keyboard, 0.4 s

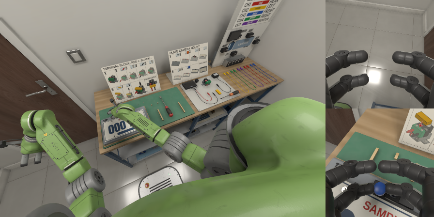R -335 645 432, -57 64 50, 65 -1 76, 1, tips 18 -11 128, 18 6 127, -18 14 130, -18 -14 130. L -616 544 103, -60 71 -37, -52 0 85, 30, tips 18 23 130, 18 -23 131, -18 -23 130, -18 23 130. Base. Camera 760, 0 82 57, 100 0 0

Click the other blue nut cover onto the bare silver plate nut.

R> a24 f14 s46 q3 x1 index 0 -1 0 ring 0 1 0
